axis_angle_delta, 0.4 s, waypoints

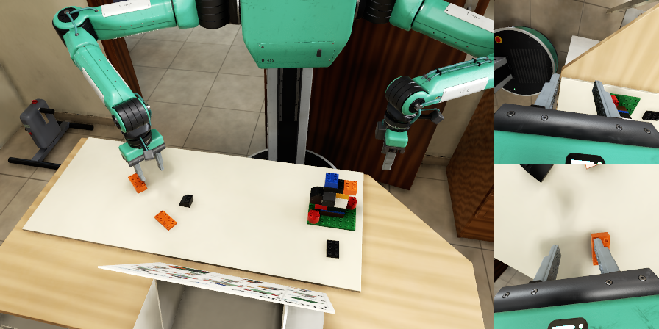R 464 -427 73, 1 1 -100, 65 -76 0, 52. L 459 235 111, 1 0 -100, 98 -18 1, 52. Base. Camera 1188 -89 877, -68 -5 -73, -3 100 -5

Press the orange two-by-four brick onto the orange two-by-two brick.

right position: -1.3 -6.5 -1.5; rotation: -0.10 -0.01 -0.99 3.8
left position: 0.0 0.0 0.0; rotation: -0.99 -0.14 0.03 0.1
base: 0.0 0.0 0.0
